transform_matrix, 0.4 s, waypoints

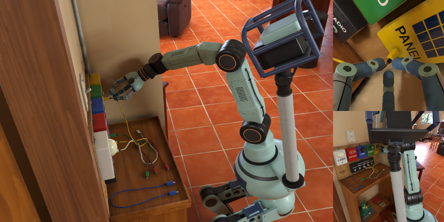R 585 -241 216, 87 4 -49, 26 -88 39, 14, tips 0 -15 146, 13 7 146, -13 7 146. Base. Camera 589 1074 966, -15 -82 -55, -98 21 -5
matrix: 0.421 0.258 0.870 0.585 0.465 -0.884 0.037 -0.241 0.779 0.389 -0.492 0.216; gripper: 0.014; thumb: 0.000 -0.015 0.146; index: 0.013 0.007 0.146; middle: -0.013 0.007 0.146
base: 0.000 0.000 0.000

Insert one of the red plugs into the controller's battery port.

matrix: 0.396 0.335 0.855 0.519 0.600 -0.799 0.035 -0.207 0.695 0.499 -0.518 0.238; gripper: 0.025; thumb: 0.000 -0.020 0.147; index: 0.018 0.010 0.147; middle: -0.017 0.010 0.147
